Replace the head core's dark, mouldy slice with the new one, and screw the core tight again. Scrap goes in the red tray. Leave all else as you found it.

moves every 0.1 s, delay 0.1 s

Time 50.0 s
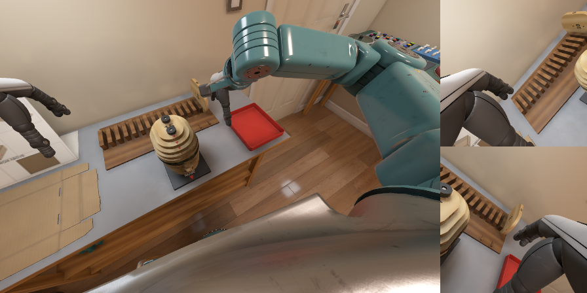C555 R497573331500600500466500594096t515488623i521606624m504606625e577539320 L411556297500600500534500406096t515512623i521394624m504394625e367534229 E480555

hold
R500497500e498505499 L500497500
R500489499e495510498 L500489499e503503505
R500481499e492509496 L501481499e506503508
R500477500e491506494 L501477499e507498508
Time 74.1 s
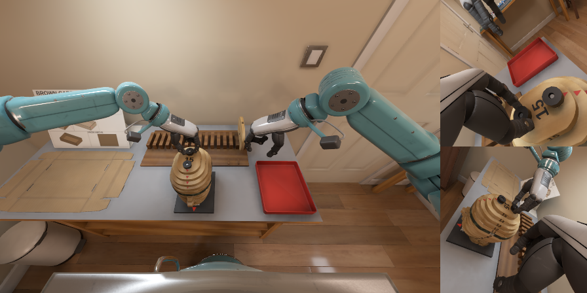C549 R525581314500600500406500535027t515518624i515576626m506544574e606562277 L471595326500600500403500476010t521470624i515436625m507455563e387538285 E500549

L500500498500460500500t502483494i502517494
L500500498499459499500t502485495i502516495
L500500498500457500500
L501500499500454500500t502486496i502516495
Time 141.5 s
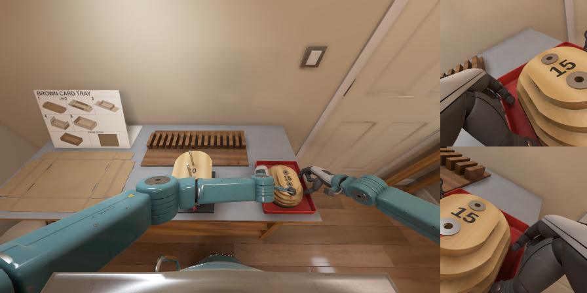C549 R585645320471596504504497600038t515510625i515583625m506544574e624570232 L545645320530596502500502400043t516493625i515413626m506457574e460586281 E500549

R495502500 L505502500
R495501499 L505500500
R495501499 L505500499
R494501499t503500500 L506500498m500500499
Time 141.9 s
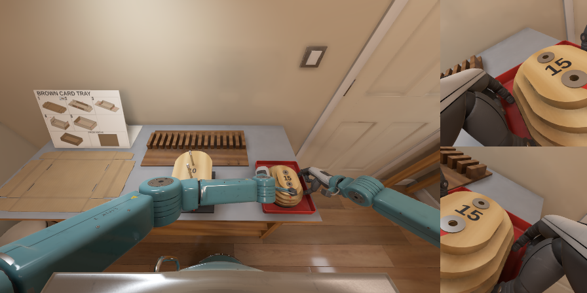C549 R584646320471596504504497600039t512510624i515583625m506544574e624571232 L546646321529596502500502400044t513493624i514413626m506457574e462585280 E500549

R493500499t504500500 L507500497i501501500
R492500499t505500500 L508500497m500500498
R492501499t507499500 L508500497
R492501499t508499500
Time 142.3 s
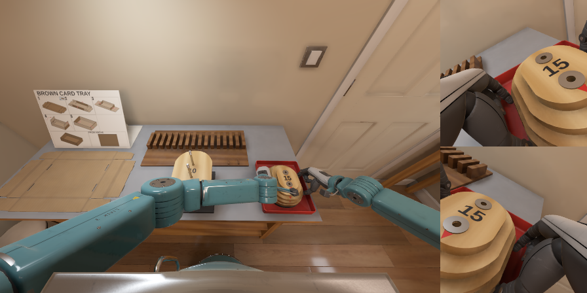C549 R584645319472596504505497600038t510511624i513584625m506544574e623572232 L547646321529596502501502400044t510494624i513412625m506457573e463585280 E500549

Rt509499501i503499501
Rt510499501i504499501
Rt511499501
Rt512499500
R490501500500501502500i504498500 L508499497500499499500
R489500500500502502500t506500501i502499500 L510499497500498499500
R489497499t504501501m500500499 L510496497
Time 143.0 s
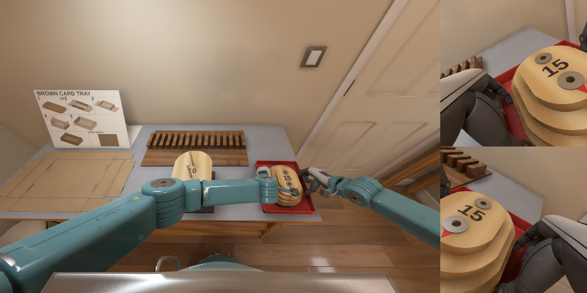C549 R584646320472596504506497600039t511510624i514584625m506544574e623572232 L547646321528596503502502400044t509494624i513412625m506457572e463585279 E500549

R490493499i501499500 L509492497500500498500
R491488500 L509486497
R491483500 L509481497
R491479500 L508477497
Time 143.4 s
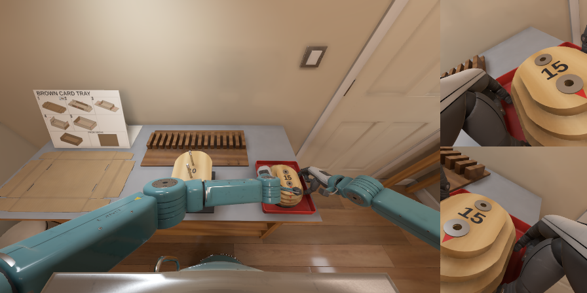C549 R583643319472596504507498600038t508511624i513585625m506544573e623572231 L547644320528596504505502400044t507494624i512412625m506457572e464585279 E500549

R491476500 L508474497e499491508
R489473500 L506470497e498489510
R487470499 L504467497
R483466499 L500464497
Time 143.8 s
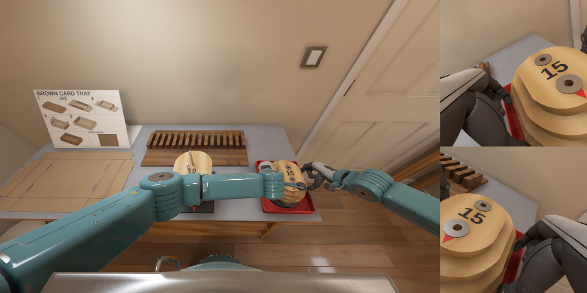C549 R582633319472596504508498600038t508511624i512585625m506544573e627564231 L546633321528596504505503400044t506493624i512412625m506457572e461581284 E500549

R478465499 L495462496e489489513
R472463500 L489461497e483482519
R467463499500499502500 L484461497e479480520
R463463499 L480462497e476476519
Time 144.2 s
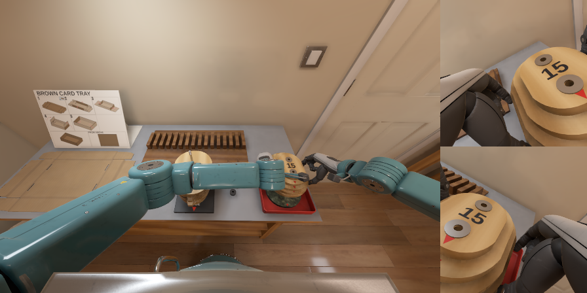C549 R576618319473596504508498600038t507511624i512585625m506544573e628561233 L540619321528596504505503400044t506493624i512412625m506457572e453575291 E500549

R461464499 L478462497e475474518
R460464499 L477462497e475478515
R460465498 L476464496e475485510
R459466498 L475465497e474486507
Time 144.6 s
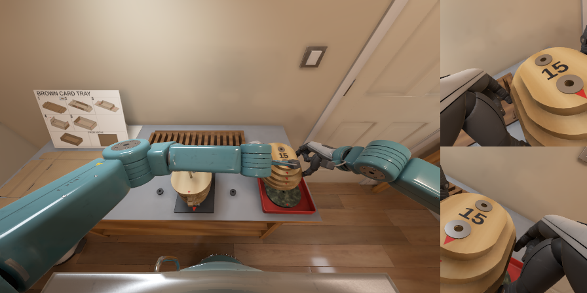C549 R563604320473596504509498600038t506511624i512585625m506544573e624567241 L528604321528596504505503400044t506493624i512411625m506457572e441567297 E500549

R457468498 L473467497e473486506
R454472498 L470470497e470487504
R452476499 L468474497
R450479499 L466478497
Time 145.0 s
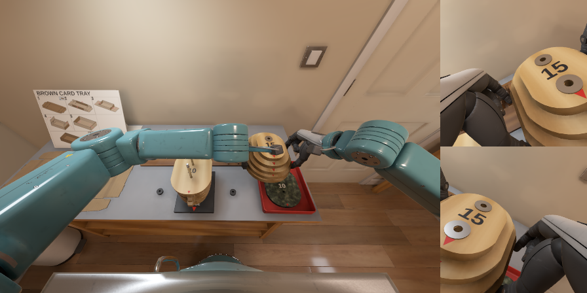C549 R548592319473596504509498600038t506511624i512585625m506544573e614575256 L513592320528596504505503400044t506493624i512411625m506457572e427562298 E500549

R448484498 L464483497
R447489498 L463488497
R446492498 L462492497e458494488
R446495498 L462495497e457494484
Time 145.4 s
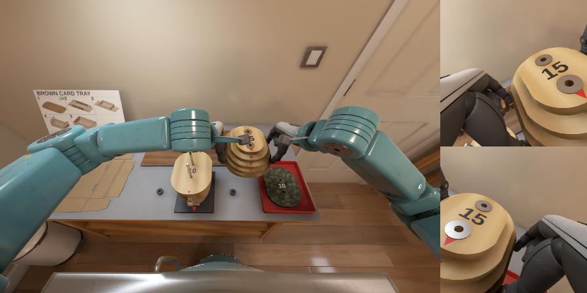C549 R530587320473596504509498600038t506512624i512585625m506544573e598580273 L495587320528596504506502400044t506493624i512411625m506457572e409560294 E500549

R446498498 L462497497e457495480
R448499498 L464498497e460500477
R450499498 L466499497e464502475
R453498498 L469499497
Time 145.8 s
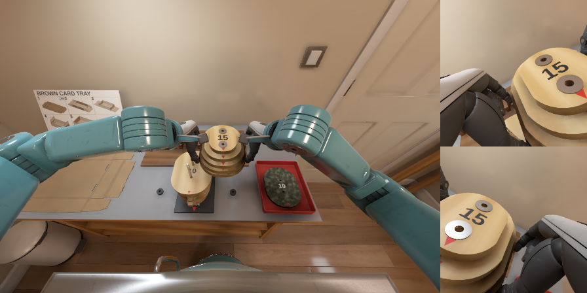C549 R512586320473596504509498600038t506512624i512585625m506544573e581582283 L476586320528596504506502400044t506493624i512411625m506457572e391559285 E500549

R456498498 L472499497
R461498498e470496511 L477498497
R464499498e477491512 L480498497
R468499499e482487512 L484499498
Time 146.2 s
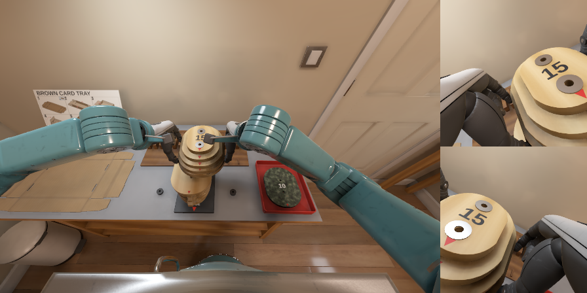C549 R499587319473596504508498600038t506512624i512585625m506544573e571581286 L463586320528596504506502400044t506493624i512411625m506457572e382557276 E500549

R472499499e486486511 L488500498
R476500498e489489509 L492501497
R481502498e491493506 L497503497
R486501498e494496503 L502502498
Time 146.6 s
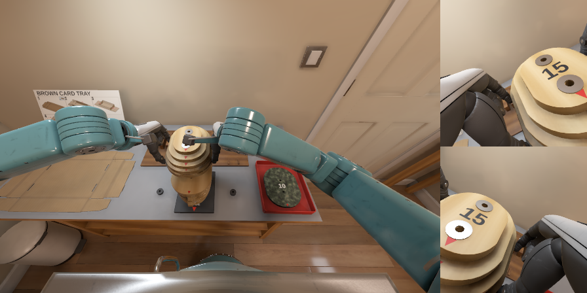C549 R490587320473596504508498600038t506511624i512585625m506544573e566576291 L455587320528596504506502400044t506493624i512410625m506457572e374555268 E500549

hold
hold
hold
R493500498500499501500 L509502497499503497500
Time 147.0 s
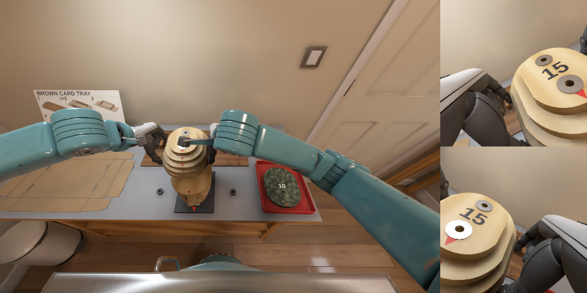C549 R488588320473596504508498600038t506512624i512585625m506544573e565575291 L453588320528596504506502400044t506493624i512411625m506457572e373554266 E500549

R493502497499499500500e498495503 L509505497498503496500
R492504497e500493504 L508506497
R493503498e501494504 L509505497
R493503498e501495503 L509504497
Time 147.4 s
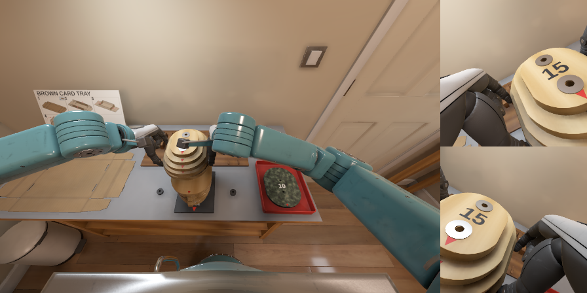C549 R488590319474597503509499600038t506511624i512585625m506544573e566573292 L453590320530595502505500400044t506493624i512410625m506457572e373555265 E500549

R493502499e501494503 L509503497
R493502498e501494503 L509502497
R493502498e500495502 L509502497
Re499497502 L509503498
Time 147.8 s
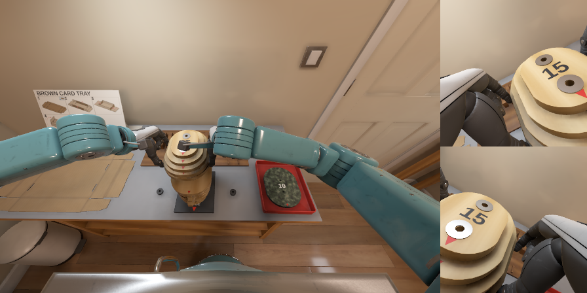C549 R488591319474596504509499600038t506512624i512585625m506544573e567571293 L453591320530595502505501400044t506492624i512410625m506457572e373556265 E500549

hold
hold
hold
R493501500 L509501499
R493500501 L509501500
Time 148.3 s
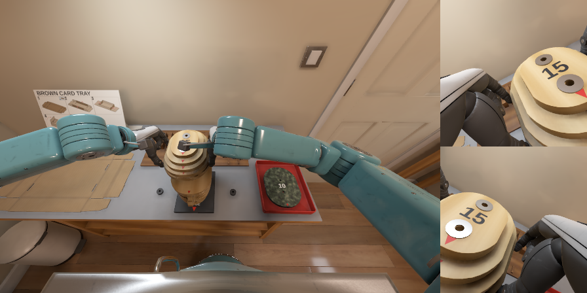C549 R488591319474596504509499600038t506512624i512585625m506544573e568570294 L453591320530595502505501400044t506493624i512410625m506457572e373556265 E500549

R492500501 L508501499
R490500500 L506501498
R490501497 L506501496
R491501496 L507501495
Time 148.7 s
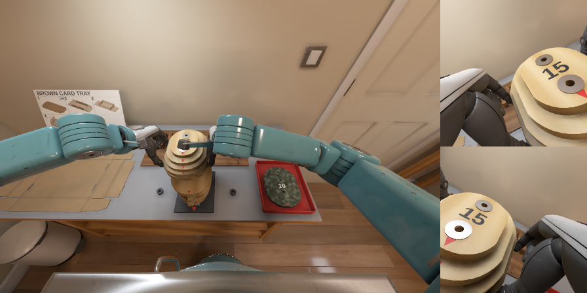C549 R488591320474597503509499600038t506511624i513585625m506544573e567570294 L452591321530595502505501400044t506493624i512411625m506457572e372555265 E500549

R492500495 L508501495
R494500495 L510501495
R495501497 L511501495
R496501499 L512501497
